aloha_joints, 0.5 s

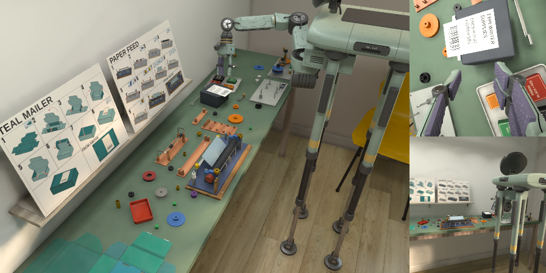R joints 75 109 -91 100 -46 84 -48, 653 -102 915, -15 41 -90, 92 -28 -28, 50. Torso joints 619. Base. Camera -6 1540 1826, 34 -72 -61, -90 -43 0
[1.311, 1.898, -1.592, 1.750, -0.796, 1.468, -0.843, 0.42, 0.619, 0.000, 0.000, 0.000]

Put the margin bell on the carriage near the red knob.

[1.311, 1.887, -1.661, 1.472, -1.001, 1.575, -1.131, 0.42, 0.619, 0.000, 0.000, 0.000]
